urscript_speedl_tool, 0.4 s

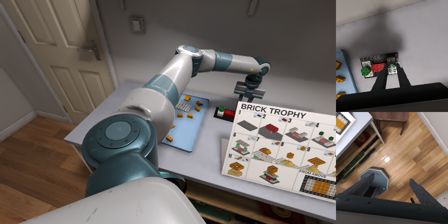R 463 347 -197, 0 100 0, 38 0 -93, 128. L 397 542 622, 0 100 0, 91 0 -41, 30. Base. Head 68 41. Camera 593, 0 66 75, 100 0 0

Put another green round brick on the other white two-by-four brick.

speedl(in_tool([-0.001, 0.001, 0.000, 0.00, 0.00, 0.00]), a=5) # right
rq_move(0) # right
speedl(in_tool([-0.003, 0.000, 0.028, 0.00, 0.00, 0.00]), a=5) # left
rq_move(215) # left
set_base([0.000, 0.000, 0.000])
set_head([0.00, 0.00])
